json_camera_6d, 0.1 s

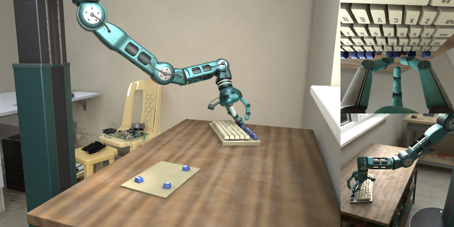R 312 24 1266, 52 83 22, 37 -45 81, 18, tips 0 -18 153, 14 8 153, -15 8 153. Base. Camera 319, 0 -98 -19
{"arm": {"position": [0.312, 0.024, 1.266], "rotation": [-0.772, 0.340, 0.537, 0.368, -0.449, 0.814], "gripper": 0.018, "thumb": [0.000, -0.018, 0.153], "index": [0.014, 0.008, 0.153], "middle": [-0.015, 0.008, 0.153]}, "base": [0.000, 0.000, 0.000]}

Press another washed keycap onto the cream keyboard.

{"arm": {"position": [0.313, 0.014, 1.264], "rotation": [-0.778, 0.347, 0.524, 0.351, -0.452, 0.820], "gripper": 0.021, "thumb": [0.000, -0.019, 0.153], "index": [0.017, 0.009, 0.152], "middle": [-0.016, 0.009, 0.153]}, "base": [0.000, 0.000, 0.000]}
